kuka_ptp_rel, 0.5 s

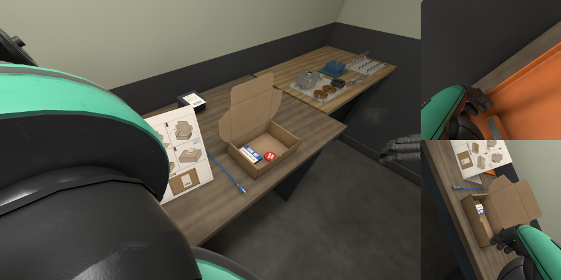R joints 56 14 -22 61 70 -93 -91, 588 -99 248, 29 16 -94, -29 95 8, 88, tips 15 -4 124, 21 98 126, 4 98 125, -12 99 122, -28 99 105. L joints 14 101 -89 69 102 -11 67, 92 785 40, -3 -14 -99, -8 -99 14, 75, tips 15 -3 125, 21 -92 126, 4 -93 126, -12 -94 121, -28 -95 107. Torso joints 413. Base. Head 46 46. Camera 59 58 614, 48 50 -72, 72 -70 -1

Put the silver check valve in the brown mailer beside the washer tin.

R: PTP_REL {A1 -0.02, A2 0.00, A3 -0.01, A4 0.06, A5 -0.01, A6 0.00, A7 0.04}
R: GRIP(88.3)
L: PTP_REL {A1 -0.45, A2 -1.18, A3 -0.57, A4 1.74, A5 -41.51, A6 0.51, A7 41.86}
L: GRIP(77.9)
